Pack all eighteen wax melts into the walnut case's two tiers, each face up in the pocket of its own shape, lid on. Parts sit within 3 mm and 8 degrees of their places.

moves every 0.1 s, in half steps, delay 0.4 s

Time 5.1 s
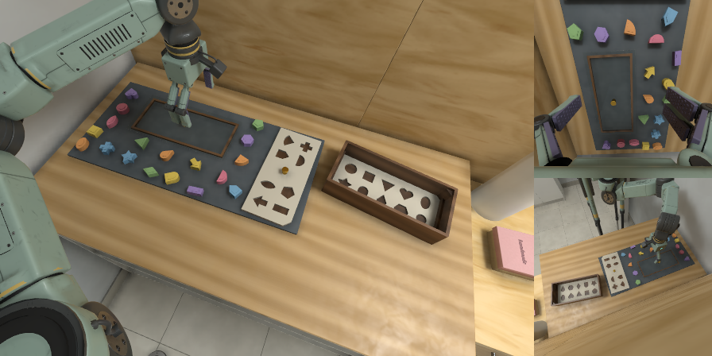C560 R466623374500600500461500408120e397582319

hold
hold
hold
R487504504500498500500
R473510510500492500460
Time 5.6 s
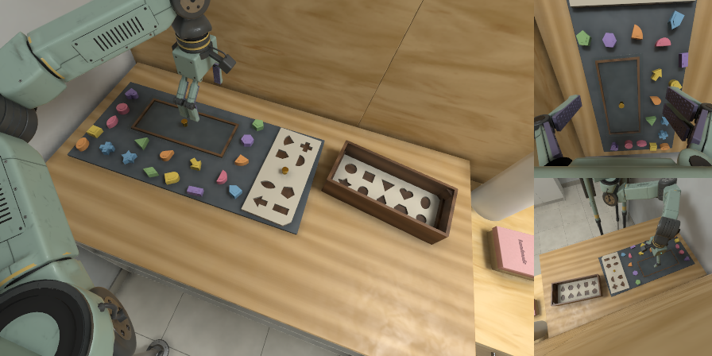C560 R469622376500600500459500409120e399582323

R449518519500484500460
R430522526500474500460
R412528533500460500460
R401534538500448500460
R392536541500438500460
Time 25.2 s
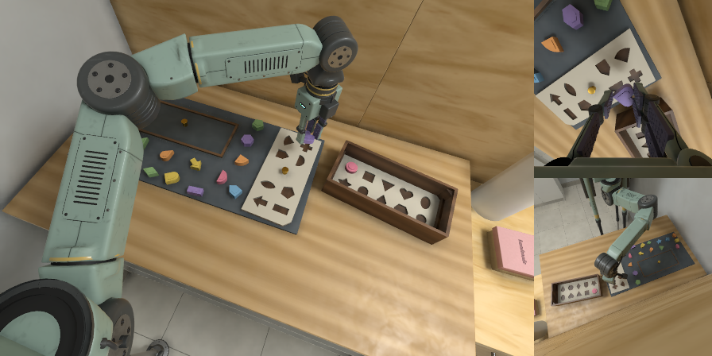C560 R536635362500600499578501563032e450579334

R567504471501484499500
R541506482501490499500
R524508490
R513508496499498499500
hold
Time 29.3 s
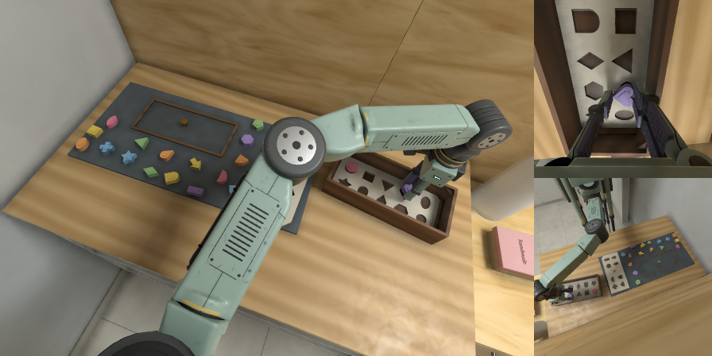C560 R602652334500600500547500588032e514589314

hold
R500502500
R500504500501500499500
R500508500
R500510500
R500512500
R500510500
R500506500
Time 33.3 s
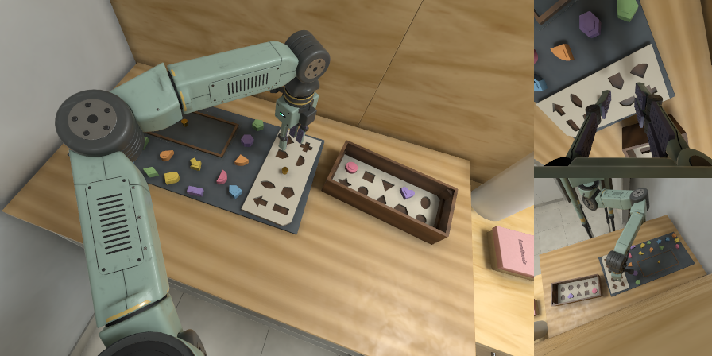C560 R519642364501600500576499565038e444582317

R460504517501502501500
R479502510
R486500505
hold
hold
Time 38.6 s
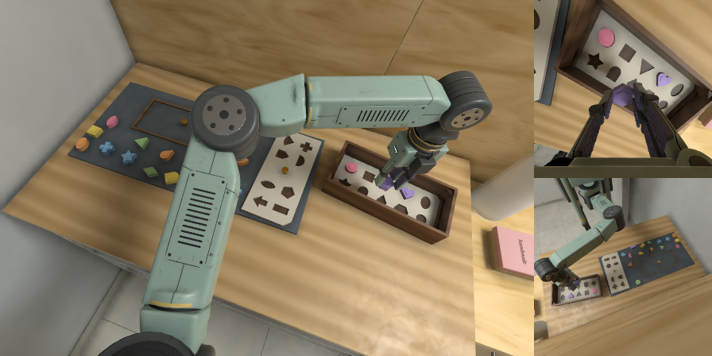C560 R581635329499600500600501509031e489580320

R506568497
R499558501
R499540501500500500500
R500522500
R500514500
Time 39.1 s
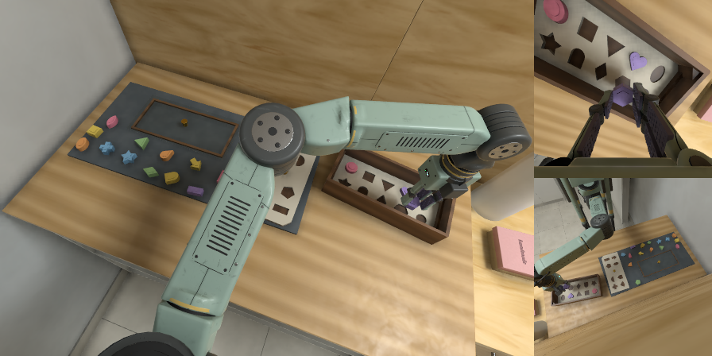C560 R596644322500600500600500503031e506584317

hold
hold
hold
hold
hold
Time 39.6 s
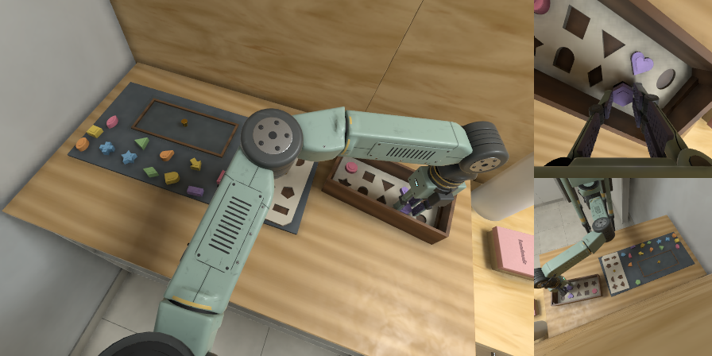C560 R596652322500600500600500503031e506589318

R500502500
R500504500503500500500
R500508500
R500510500
R500510500
R500508500
R500504500
hold
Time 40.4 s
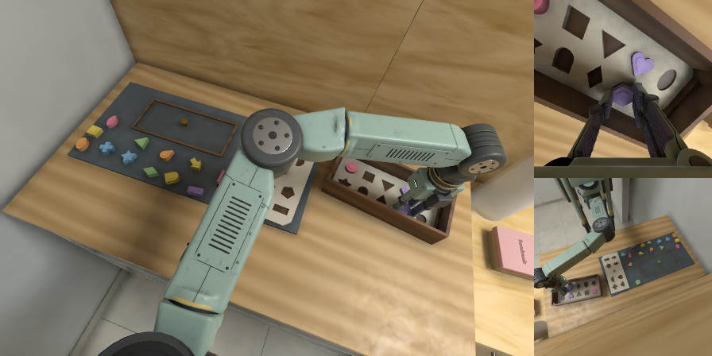C560 R596653322500600501600500503031e506589318

hold
R500500500500500500510
R500500500500500500506
hold
hold
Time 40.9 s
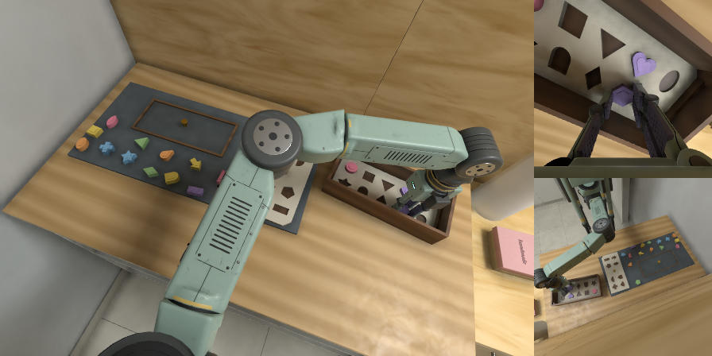C560 R596655322500600501600500503031e506590318

hold
hold
R500486500
R500466500
R500436500
R493420501
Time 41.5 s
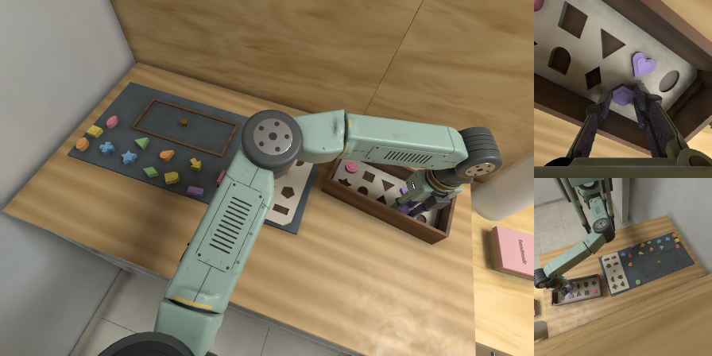C560 R596655322500600501600500503037e506590318

R463430508
R426454516500500500493
R398478524e401486524
R382492528499502501500
R374504528
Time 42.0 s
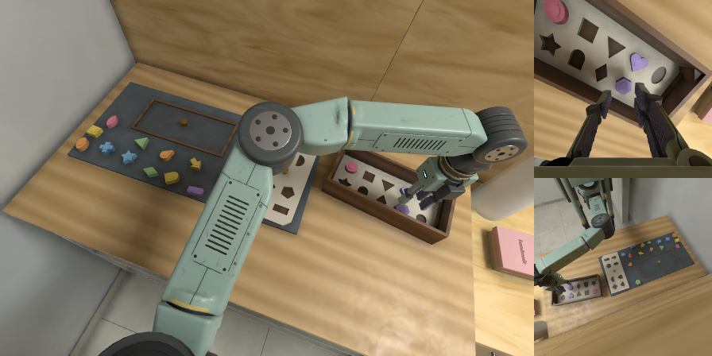C560 R595641322500600501600499503037e505584317

R372506530499502501500
R374506528
R374508528499502501500
R375508527
R372508530499502501500
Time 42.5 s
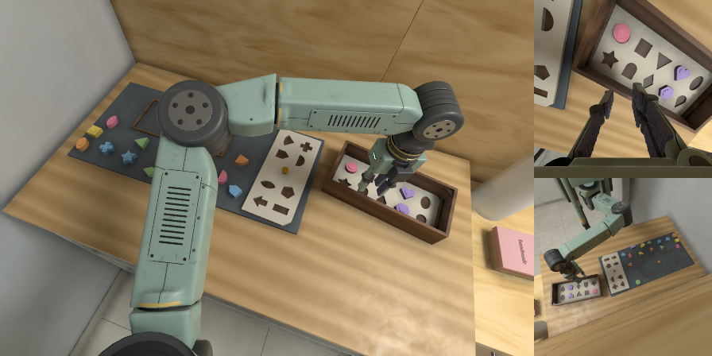C560 R565637328501600502600499502030e478579321

R372508530499502501500e389518469
R372508530499504501500
R374508528
R378506527499502501500
R374506528
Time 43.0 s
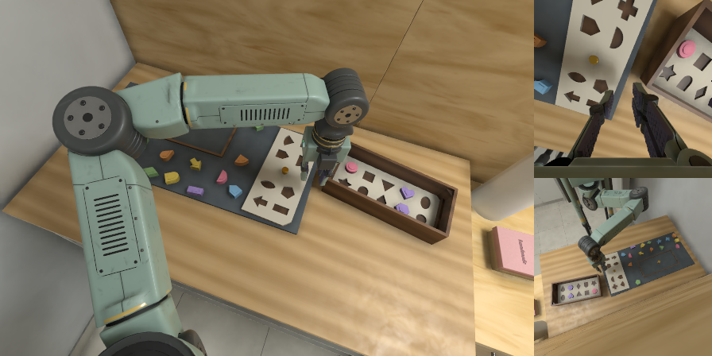C560 R531638335501600501600499500030e445580317

R377506528499502501500
R372508530500504503500
R377506528
R377506528499502501500
R375506530499502501500e450522446
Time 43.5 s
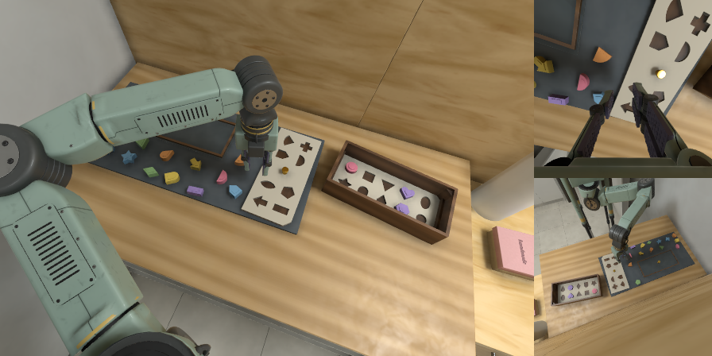C560 R497640342501600501600499498030e418585303

R375506530e457524450
R377506528501502501500
R378506527501504501500
R377506528
R375506530
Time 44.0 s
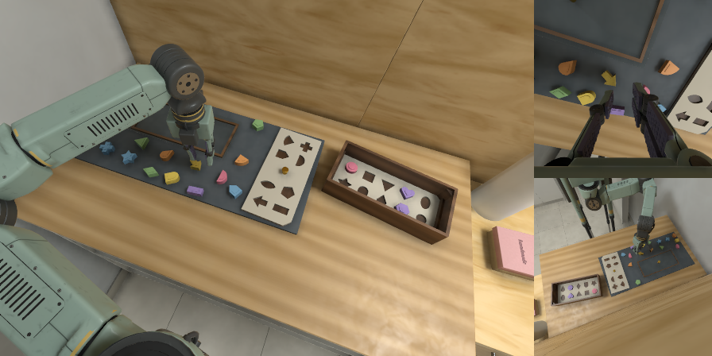C560 R463642350501600500600499496030e401590287

R379506528500502503500
R375506530
R375506530
R375508530500502500500
R377508528
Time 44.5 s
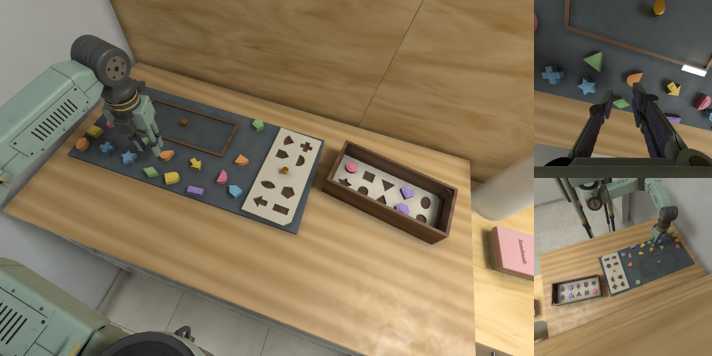C560 R429643356501600500600499494030e393594275

R389512527
R404514524
R430514518
R453516512
R476514510503502503500
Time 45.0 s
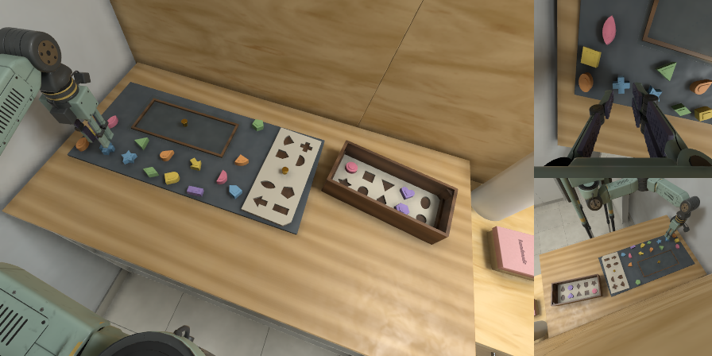C560 R395645363501600499600498492030e392596274

R489512506
hold
hold
R501500501
hold
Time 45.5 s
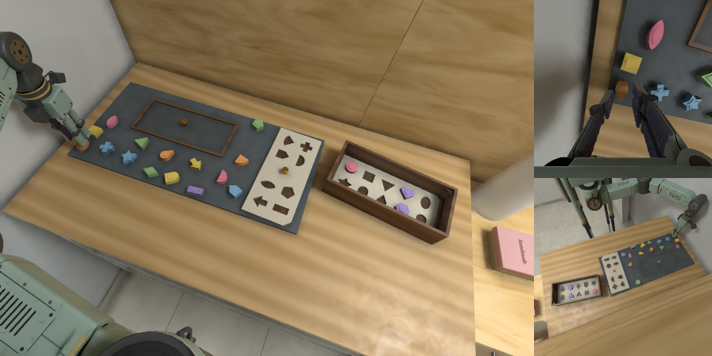C560 R381649366501600500600499491030e394599278

hold
R501506501500510500500
R501514501500520500500
R501518501499516501500
R500518500
R500514500500500500500
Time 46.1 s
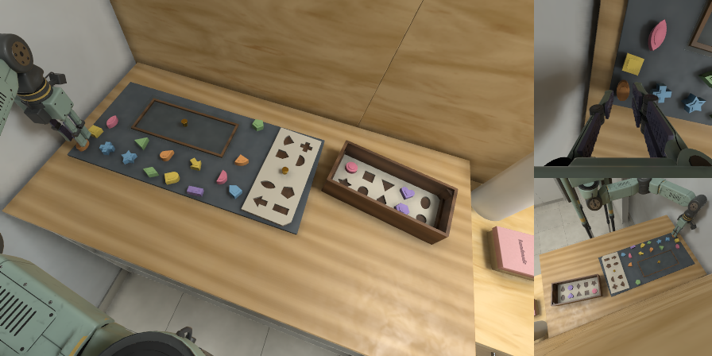C560 R380650366500600500600500490030e394599277

R500512500
hold
hold
R500500500500500500470
hold
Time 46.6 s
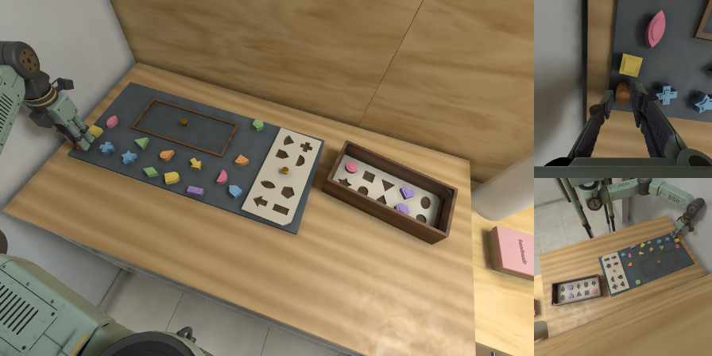C560 R381654367500600500598500482030e394601278

R500502500
hold
hold
hold
hold
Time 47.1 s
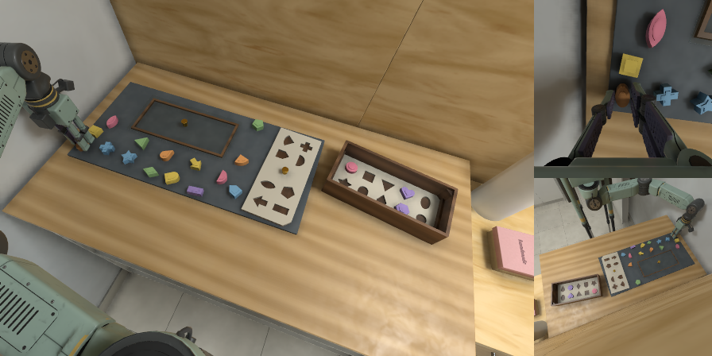C560 R381655367500600500598500482023e394601278

hold
R500486500
R503470500
R518450496
R540440492
R574452487500502500500
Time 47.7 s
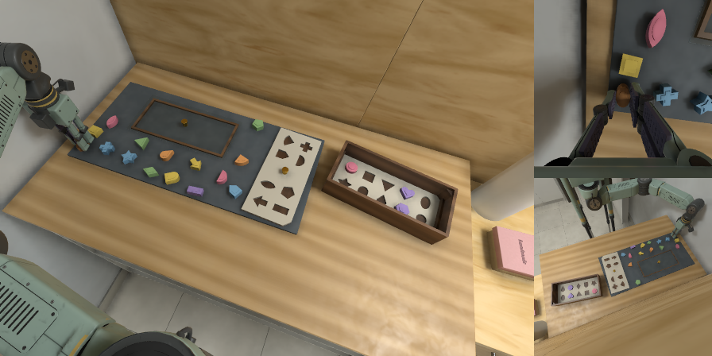C560 R381655367500600500598500482022e394601278

R603472480
R620486477499504499500e496494490
R622490479
R626494477499504499500
R623494477499504499500
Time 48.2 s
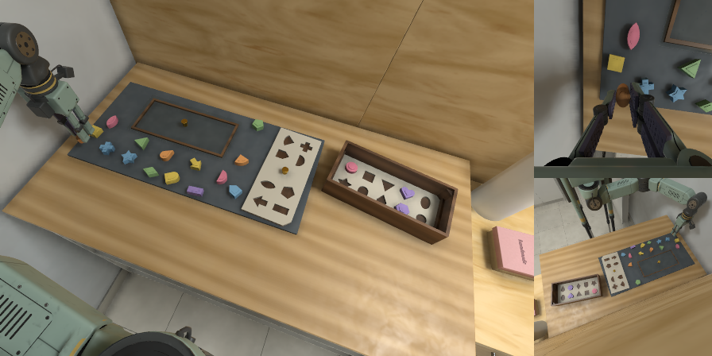C560 R389643365499600500598501481022e393595276

R626494477500504497500
R625496479500504497500
R626496477499506499500
R628496476499506499500e528498546
R623496477499504499500e531496546
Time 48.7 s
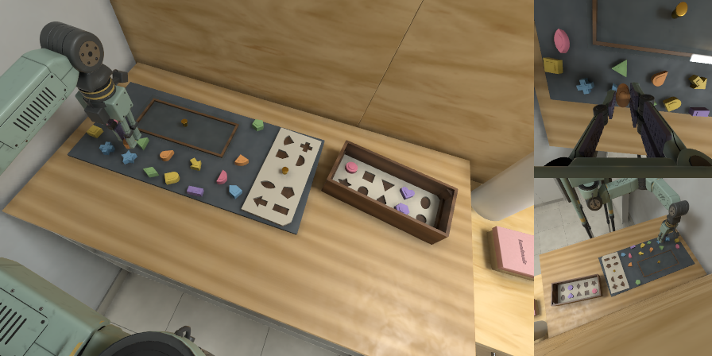C560 R423640360499600500598501478022e394593275

R622496479499504499500e538490550
R626494477499506499500
R623494477500506497500
R623496477500506497500
R620496477500506500500
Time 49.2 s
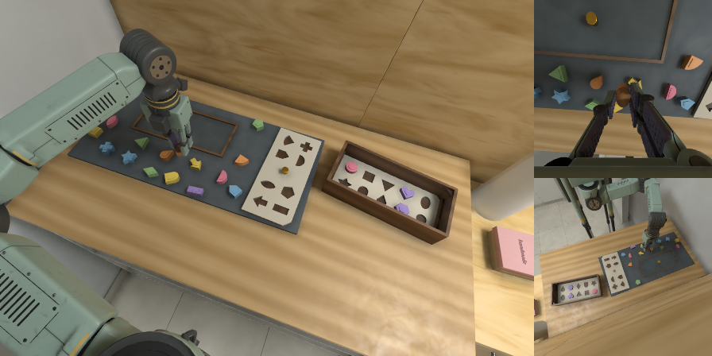C560 R456639354499600500597501474022e400590285

R620496477500506500500
R623494477500506497500
R625494479500506497500
R626494477501506499500
R623496477500506500500
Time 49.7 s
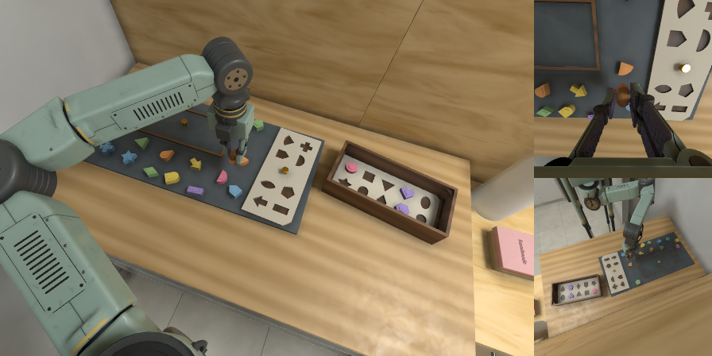C560 R490638349499600500595501469022e415586301

R620496477500506500500
R625494476501506499500e606500534
R625494476
R623496477500504497500
R623496477500506497500
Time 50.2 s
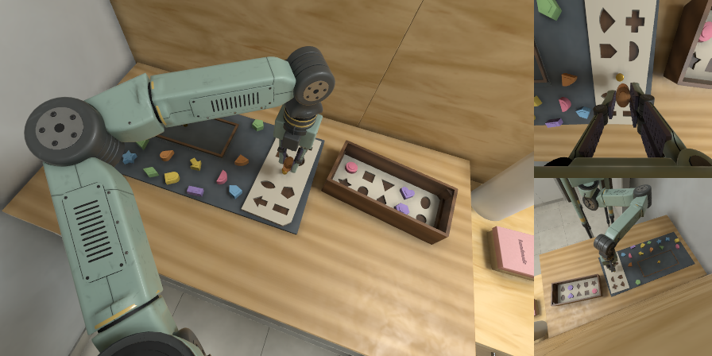C560 R524636343499600500593500463022e439582315

R626496477501506499500
R623496477501504499500
R623494477501504499500
R622496479501504499500
R626498477501504499500
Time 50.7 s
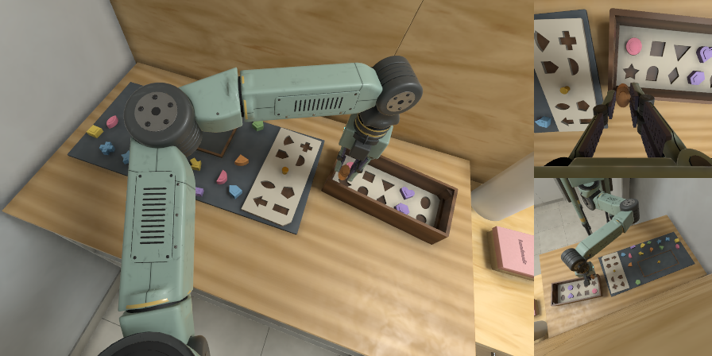C560 R558635338500600499591500459022e469582322

R620500480
R606504483501502499500
R589510485
R564524491503502497500
R544538493
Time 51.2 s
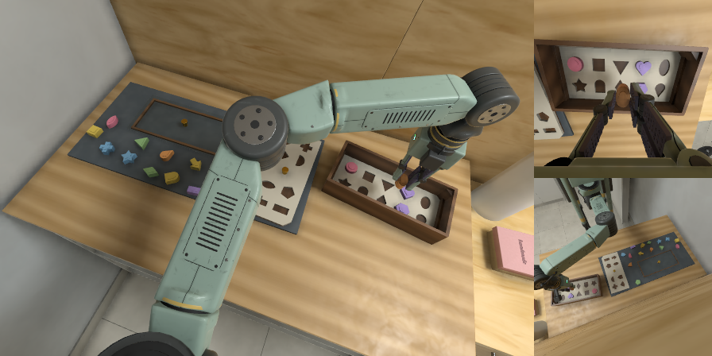C560 R592634332499600499590500455022e504583317

R523556500
R506566503
R500558503
R499540501
R500522500
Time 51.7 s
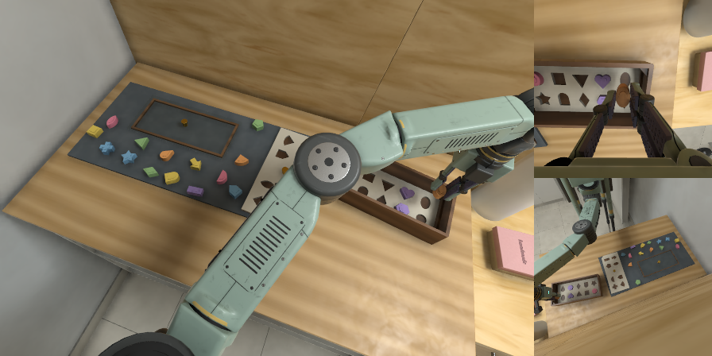C560 R613639328500600500589500454022e527588306

R499512501
R499506501
hold
hold
hold
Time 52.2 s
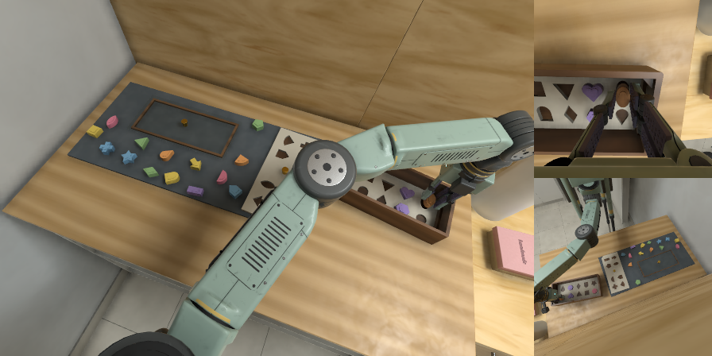C560 R614651328500600500589500454022e526594308

hold
R500502500
R500504500500498500500
R500508500
R500510500
R500512500
R500512500
hold
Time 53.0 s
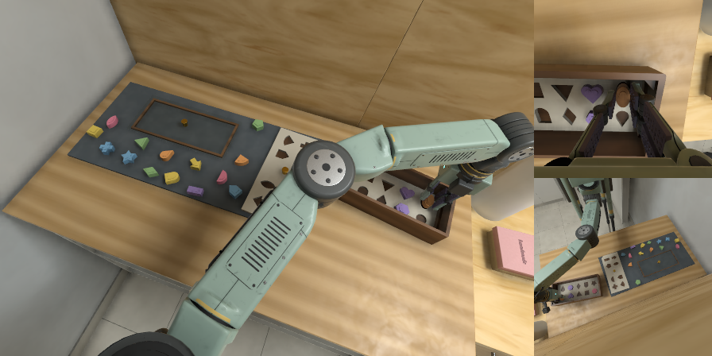C560 R614653328500600500589500455022e526595308

hold
R500502500500500500510
R500502500500500500506
hold
hold
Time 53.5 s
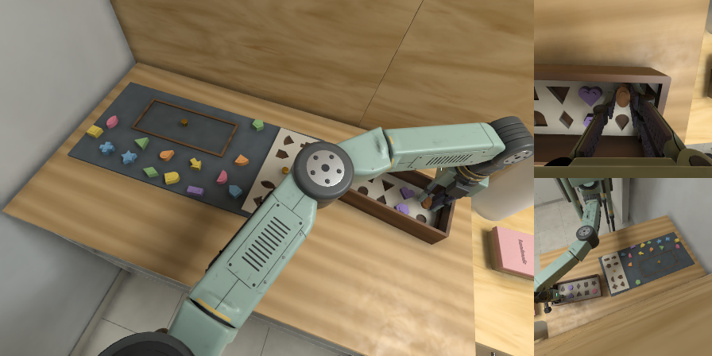C560 R614655328500600500589500455022e526596308

hold
hold
R500484500
R500466500
R501438499
R494422500
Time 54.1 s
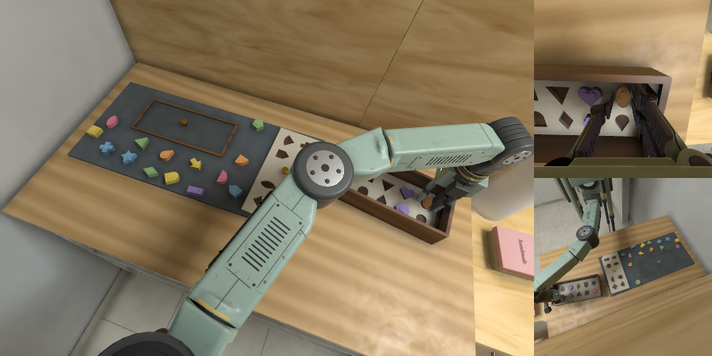C560 R614655328500600500589500455028e526596308

R469430508
R436454515500498500510
R405474523
R387490527499498501500
R381502527
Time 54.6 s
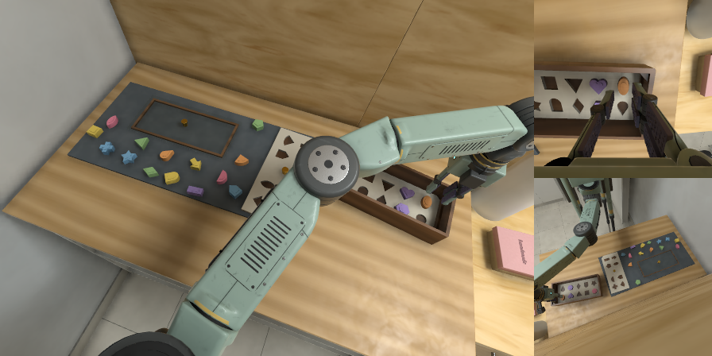C560 R613641328500600500589500455028e526590307

R378506530499496501500
R375506530499496501500
R375506530499496501500
R377508528499494501500e382506511
R377510528
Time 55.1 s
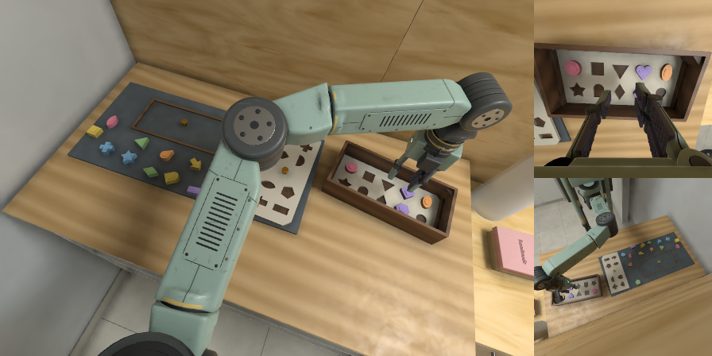C560 R586637334501600501590500456038e500584319

R377508528497496503500
R377506528499494501500
R375508527499494501500
R375508527499494501500
R379508528499494501500
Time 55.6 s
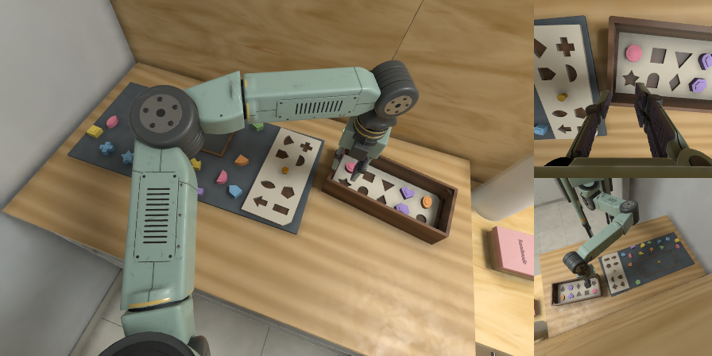C560 R552639341501600501592500460038e467583322

R375508530499494501500
R379506528499496501500
R379506528499496501500
R379508528499494501500
R379508528499494501500
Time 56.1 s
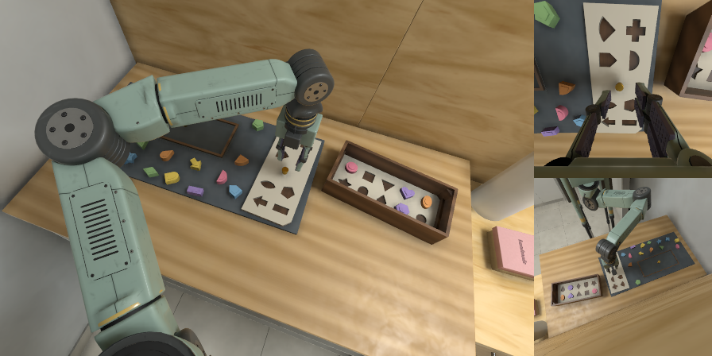C560 R519640348501600501594500465038e438584315

R378506530501494501500
R379506528501496501500e443518453
R377506528500496500500
R379506528499496501500
R377508528500494503500
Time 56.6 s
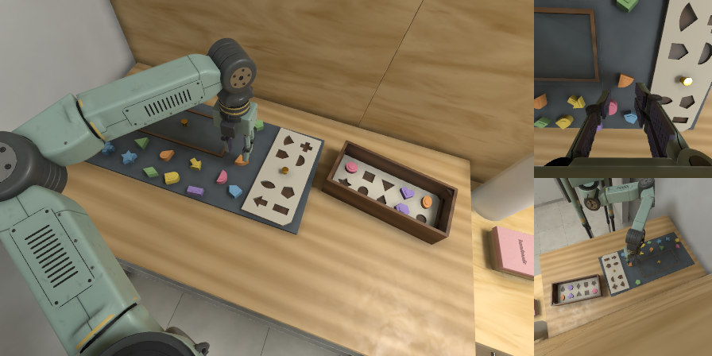C560 R486642355501600500595499470038e416587302

R382508528
R379508528501496501500
R384508527500496500500
R394512526
R405514523
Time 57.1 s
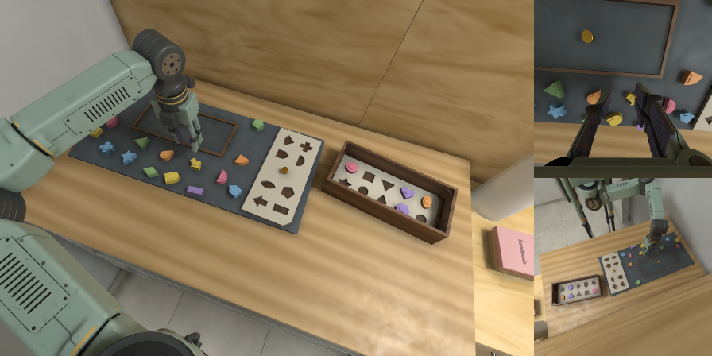C560 R452644362500600500597500474038e403591289

R431516515
R457516511501498501500
R479514507
R490512504
hold
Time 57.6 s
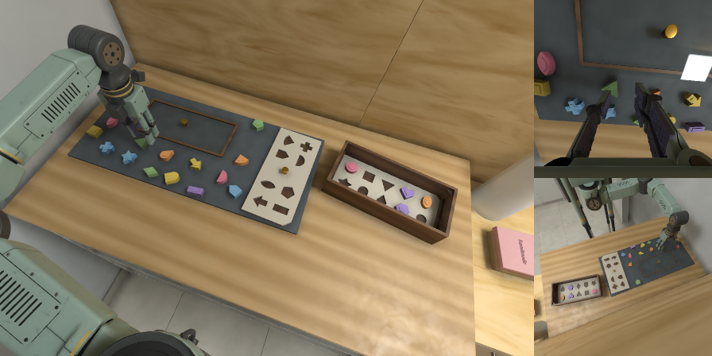C560 R423647368501600500597499476038e397594283

R500502500
hold
hold
hold
R500506500
